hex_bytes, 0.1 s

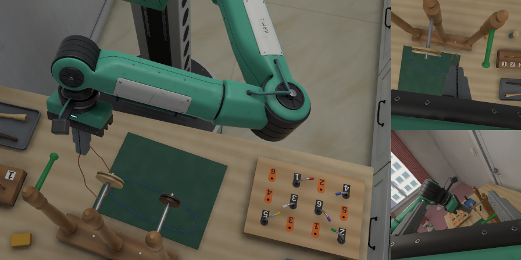R -449 603 417, 85 9 -53, -52 38 -77, 110. L -222 815 335, -13 93 -35, -94 0 34, 0. Camera 1189, 0 91 42, 100 0 0

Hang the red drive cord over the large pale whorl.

8008008008008008000007FE7E27FF800800800FFF
